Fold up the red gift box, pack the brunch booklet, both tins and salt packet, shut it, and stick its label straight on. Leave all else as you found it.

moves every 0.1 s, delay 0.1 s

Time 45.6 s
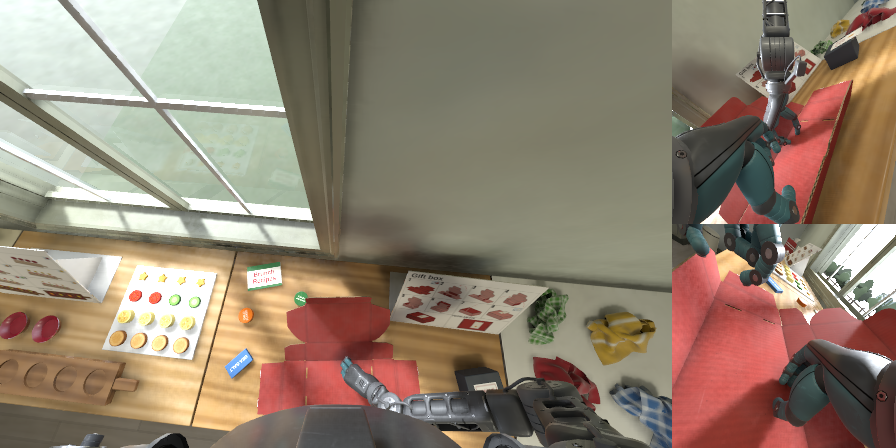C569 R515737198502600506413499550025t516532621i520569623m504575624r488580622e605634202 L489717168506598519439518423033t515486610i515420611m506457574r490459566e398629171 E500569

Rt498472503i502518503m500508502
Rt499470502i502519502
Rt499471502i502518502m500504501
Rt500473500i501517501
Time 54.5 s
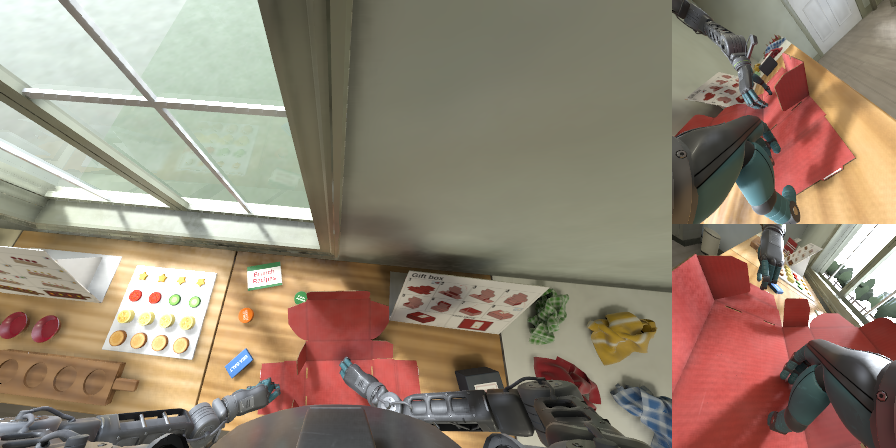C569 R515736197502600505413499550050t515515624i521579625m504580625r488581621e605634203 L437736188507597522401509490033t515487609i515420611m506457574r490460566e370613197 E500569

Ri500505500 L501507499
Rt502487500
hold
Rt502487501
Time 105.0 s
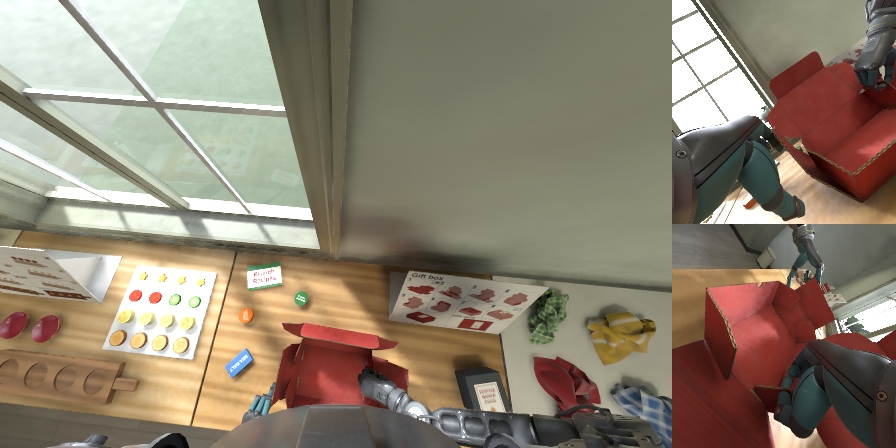C569 R528725201504592539401499512000t517535606i520549607m507545563r490543555e618622193 L447716185520580557474560424051t515499624i514408625m506457574r490460566e387621170 E500569

R499506493 L503499497501500500500
R500503497499502500500
hold
hold
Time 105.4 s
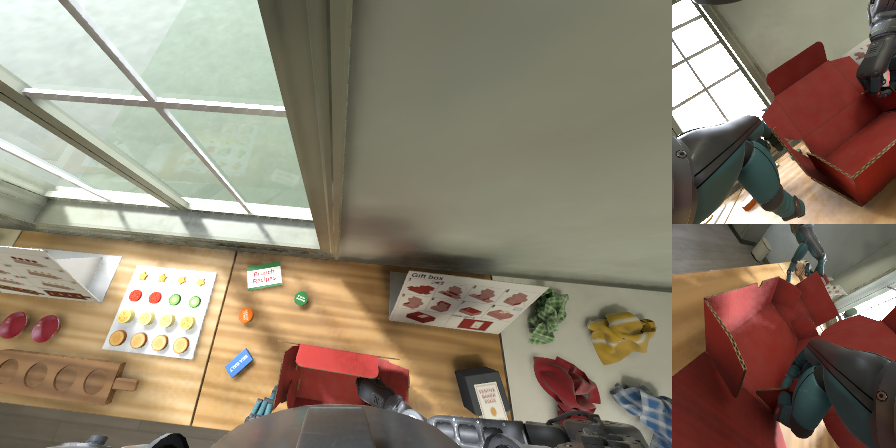C569 R527727198506593537402500517000t517535606i520549607m507545563r490543555e616624191 L448716184520579558474562426051t515499624i515408625m506457574r490460566e388622170 E500569

L506500493501499500500
L512500487502499499500
L516500484503498499500
L514500485503498499500
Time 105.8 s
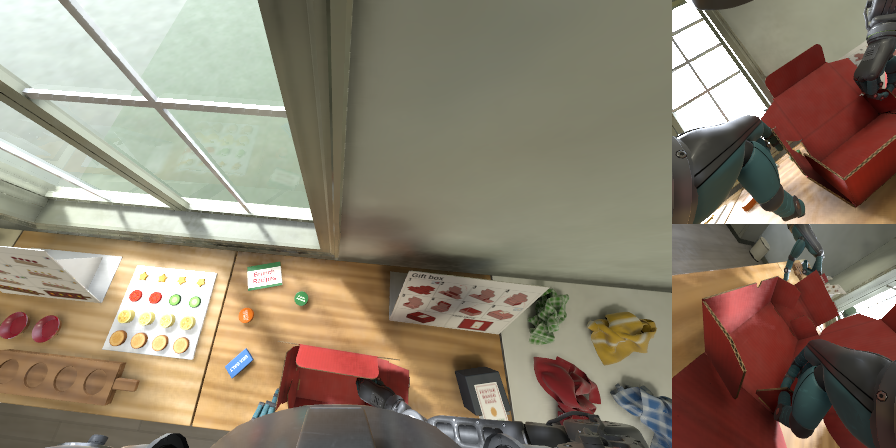C569 R527727197506593537402500518000t517535606i520549607m507545563r490543555e616624190 L451716181520578560475563426051t515499624i515408625m506457574r490460566e391623168 E500569

L514500485502498499500
Ri504483486 L515500487502499500500
L516500491500500500500i500501501
L516500495499501500500
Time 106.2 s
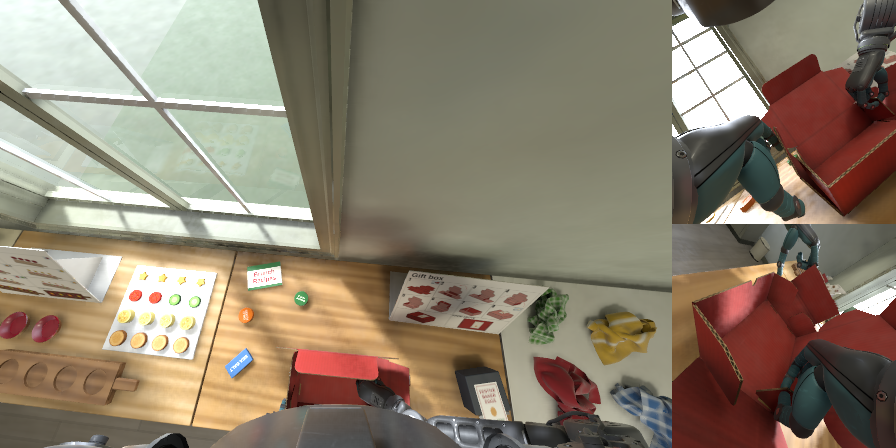C569 R527727197506593537402499518000t517535606i520549607m507545563r490543555e616624191 L457715175519575563478566428052t515499624i515407625m506457574r490460566e399626164 E500569

L516500498498502501500
R501502501 L516501499498503501500i500502500
R500505500499501500500 L510501499
R500509499499502500500
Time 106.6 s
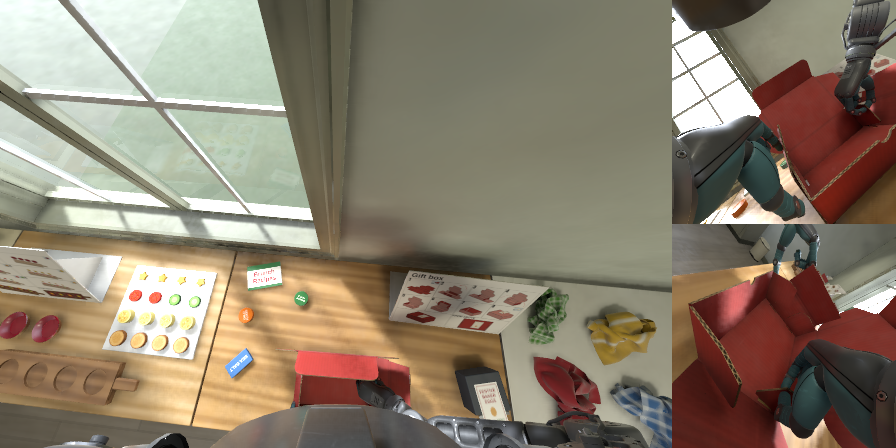C569 R527728197506593537402499518000t517535606i520549607m507545563r490543555e616624190 L464715174520577561476564427052t515499624i515407626m506457574r490460566e402627163 E500569

R500511498499503500500e494506501 L500500500i501502500
R500511499498503500500
R500511500498503500500
R501513499498503499500t502516490i504484488
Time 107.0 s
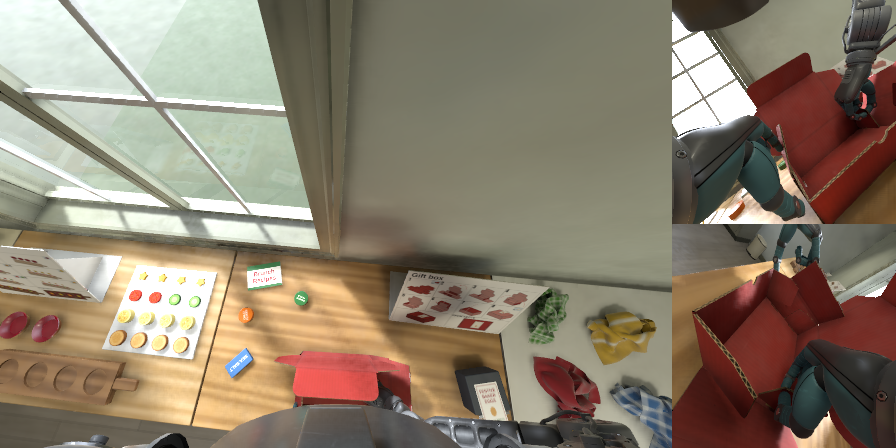C568 R529731197506594535402499520000t517535606i520549607m507545563r490543555e616627192 L468717174520577561476564427051t515499624i515408626m506457574r490460566e405628163 E500569

R502512500499502499500
hold
hold
L501499493501503500500i501500500
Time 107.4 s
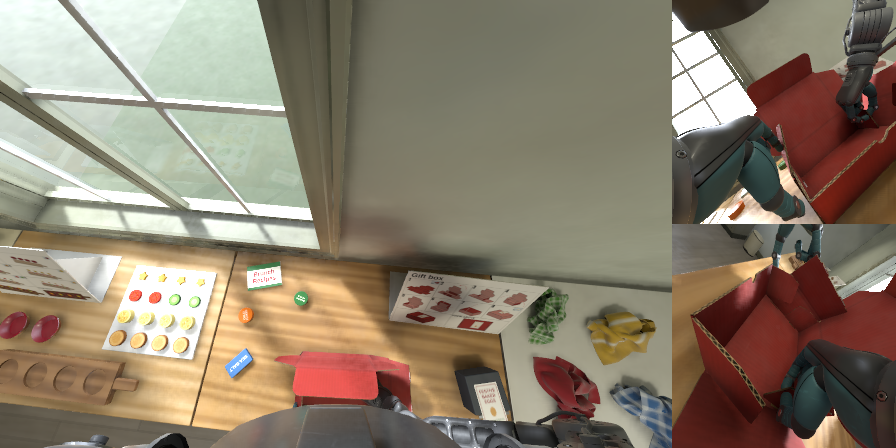C569 R526732195508594533403500524000t514536605i520549607m507545562r490543555e612627190 L465716173521577561476564427051t515499624i515409625m506457574r490460566e402627163 E500569

R502508501 L504499486501505500500
L507499488500498500500
R502509501 L510500496499489500500
L511500503498489501500
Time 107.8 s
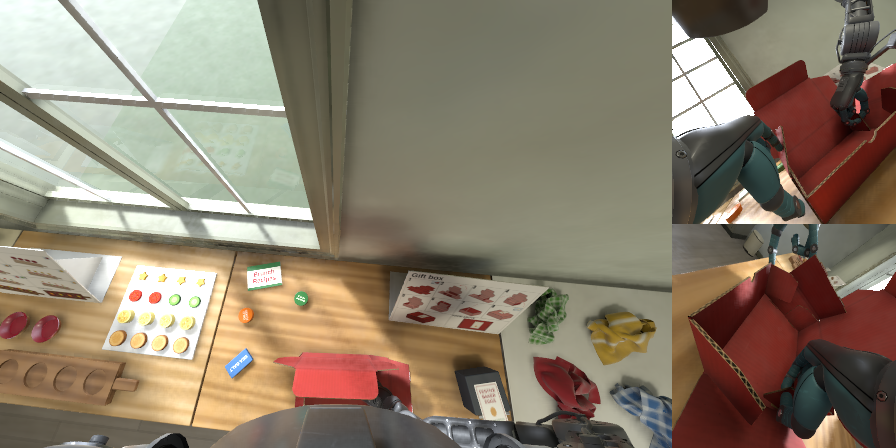C569 R526732195508594533403500524000t514535605i520549607m507545562r490543555e612627190 L466715170521576561475565428051t515499624i515408625m506457574r490460566e405627162 E500569

L509501509497493501500
L508502515496498501500t504499501
L509502518496502500500t506498501
L506502518497503500500t505497501
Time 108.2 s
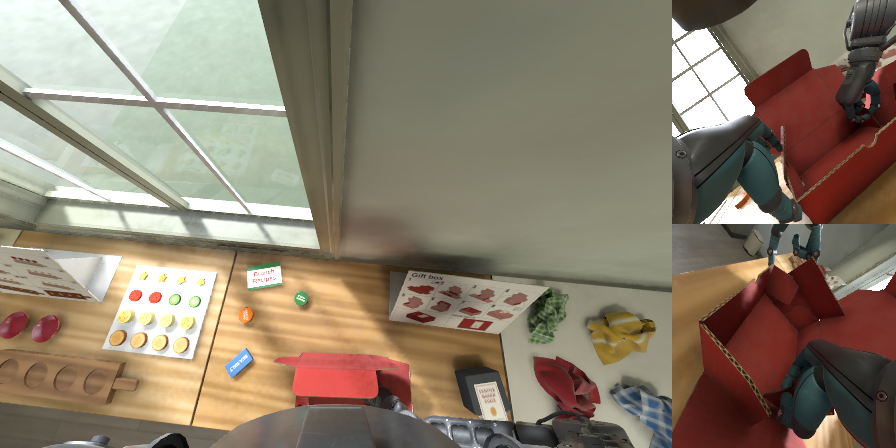C568 R529733196508594533403500523000t514536605i520549606m507545562r490543555e615628191 L472717173513579560482561423053t512501624i515409625m506457574r490460566e410629160 E500569

L504503517497504501500t503496501
L504503517497504501500i502500500
L503503517497504501500t501495500
L504504515493505502500t501494500
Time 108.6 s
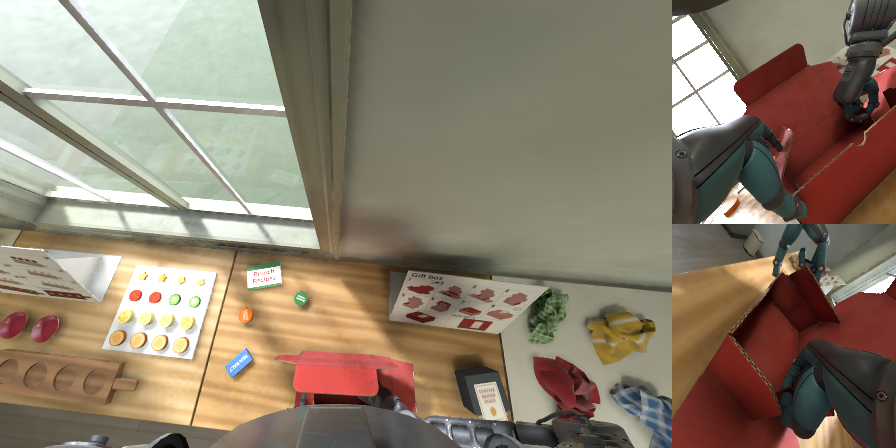C568 R529733197508594533403500523000t514535605i520550606m507545562r490543555e615628191 L474718179516582555478558421054t516501624i514408625m506457574r490460566e405628163 E500569

L504505513489506504500
L504506511486506505500t501494501i502500501
L504506510484506506500
L504507509483505507500t500494501
